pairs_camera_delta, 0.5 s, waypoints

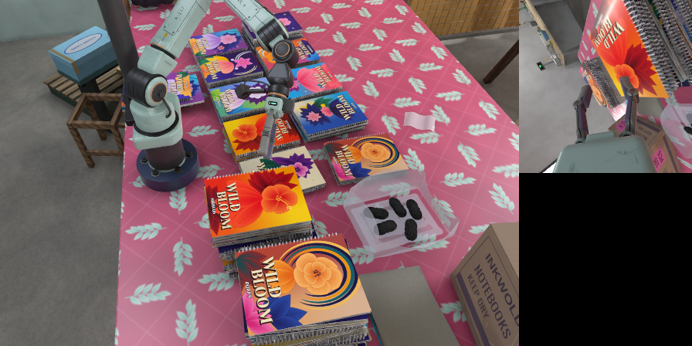R 13 -47 791, -20 98 -7, 18 11 98, 46. Camera 847, -2 -65 -76

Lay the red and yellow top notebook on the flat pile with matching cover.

position x=-2 y=+42 z=+32 rotation rx=-1.8 ry=-15.7 rz=-4.3
